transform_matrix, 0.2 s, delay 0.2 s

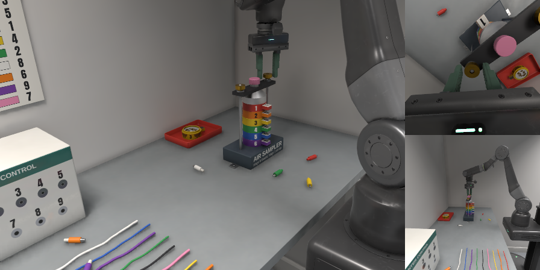R 526 -262 1051, 0 0 -100, 57 82 0, 38. Base. Camera -73 635 1323, 65 -65 -40, -72 -69 -5
matrix: -0.822 0.570 -0.003 0.526 0.570 0.822 0.000 -0.262 0.002 -0.002 -1.000 1.051; gripper: 0.038
base: 0.000 0.000 0.000

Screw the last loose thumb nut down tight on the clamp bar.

matrix: -0.817 0.577 -0.004 0.526 0.577 0.817 0.001 -0.263 0.004 -0.002 -1.000 1.051; gripper: 0.000
